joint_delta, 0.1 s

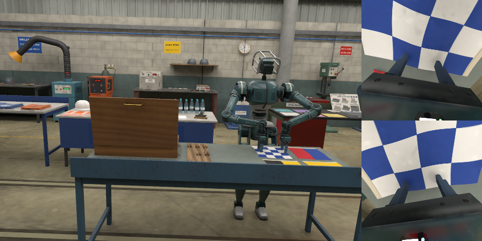R joints 45 27 -76 97 51 -87 -23, 389 -89 11, -1 0 -100, 100 -2 -1, 70. L joints 67 29 -103 97 66 -69 -17, 401 101 13, 0 -1 -100, -100 2 0, 70. Torso joints 483. Base. Camera 2498 -752 663, -98 0 -20, 0 100 3

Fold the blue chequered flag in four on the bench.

R498499499495498505498500 L498499498495499504493500 B500500500
